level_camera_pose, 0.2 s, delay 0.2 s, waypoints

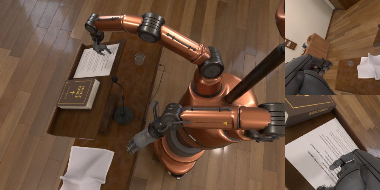R -115 1132 695, 65 74 -16, -73 67 16, 25, tips 12 13 104, 13 66 105, 5 37 62, -8 34 55. L 56 932 184, 0 100 0, 85 0 53, 81, tips 13 10 103, 18 -89 104, 3 -89 105, -11 -90 102. Camera 2467, 7 93 37, 100 -7 0
R471783424565574484427567516025t500500500i500500500m500500500r500500500 L514733296500600500585500553081t500500500i500500500m500500500r500500500

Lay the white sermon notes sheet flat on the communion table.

R477790422565574484427567516025
